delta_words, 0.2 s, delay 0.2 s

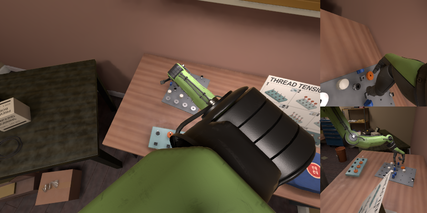R 106 729 566, 30 95 1, -15 4 99, 29, tips 15 16 124, 16 77 125, 6 43 74, -10 40 67. Base. Head -40 62. Camera 785, 0 88 47, 100 0 0

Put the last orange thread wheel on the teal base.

R right 3 down 8 away 20 tipaway 3 ccw 7 tipright 2 close 1t500500500m499500500r500500500 B500500500 E500500
